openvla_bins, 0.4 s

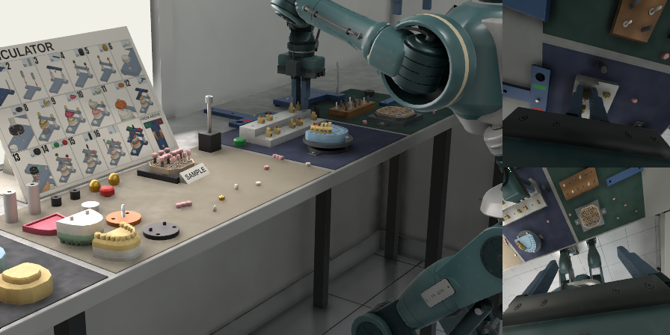R 379 -378 1972, 0 95 31, 71 -22 67, 110. L 122 -159 2077, 0 95 31, 79 19 -58, 13. Base. Camera 553, 0 -95 -31

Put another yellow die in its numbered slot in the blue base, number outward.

128 128 128 128 128 128 255 129 110 119 128 129 128 19 128 128 128
